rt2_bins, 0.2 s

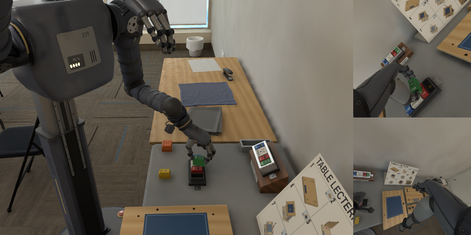R 370 47 1311, 0 0 -100, 100 0 0, 96, tips 15 -12 123, 21 106 124, 4 106 125, -13 107 122, -28 104 102. L 391 237 837, 0 -1 -100, -92 -40 0, 38, tips 15 -20 124, 23 -73 125, 6 -73 125, -10 -42 56, -22 -42 51. Base. Camera 869 -493 1517, -54 68 -50, 79 61 -2

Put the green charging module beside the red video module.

0 128 128 128 128 128 128 0 128 128 128 128 128 128 128 128 128 128 128 128 128 128 128 132 117 123 128 128 159 193 128 128 128 128 128 128 128 128 128 128 128 128 128 128 128 128 128 128
